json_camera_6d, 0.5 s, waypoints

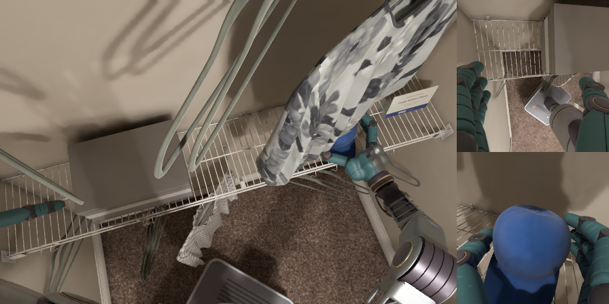R 415 -92 1312, -44 -77 45, 87 -50 1, 169, tips 0 -101 232, 37 76 234, 0 96 235, -37 100 235. L -593 181 970, 12 0 99, 96 -26 -12, 202, tips 0 120 232, 37 -116 234, 0 -117 235, -37 -116 235. Camera 2308, -1 -36 -93
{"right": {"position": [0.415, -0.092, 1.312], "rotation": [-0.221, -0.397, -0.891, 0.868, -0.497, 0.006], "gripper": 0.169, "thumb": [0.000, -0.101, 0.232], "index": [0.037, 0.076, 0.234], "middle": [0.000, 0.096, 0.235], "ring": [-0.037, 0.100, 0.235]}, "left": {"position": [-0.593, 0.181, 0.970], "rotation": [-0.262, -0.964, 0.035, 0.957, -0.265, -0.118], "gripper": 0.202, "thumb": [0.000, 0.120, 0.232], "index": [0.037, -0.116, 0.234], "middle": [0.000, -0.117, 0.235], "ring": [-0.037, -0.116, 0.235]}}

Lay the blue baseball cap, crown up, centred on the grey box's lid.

{"right": {"position": [0.412, -0.088, 1.312], "rotation": [-0.211, -0.391, -0.896, 0.864, -0.504, 0.017], "gripper": 0.153, "thumb": [0.000, -0.095, 0.233], "index": [0.037, 0.070, 0.234], "middle": [0.000, 0.094, 0.235], "ring": [-0.037, 0.099, 0.235]}, "left": {"position": [-0.593, 0.181, 0.971], "rotation": [-0.262, -0.964, 0.035, 0.957, -0.264, -0.118], "gripper": 0.202, "thumb": [0.000, 0.120, 0.232], "index": [0.037, -0.116, 0.234], "middle": [0.000, -0.117, 0.235], "ring": [-0.037, -0.116, 0.235]}}
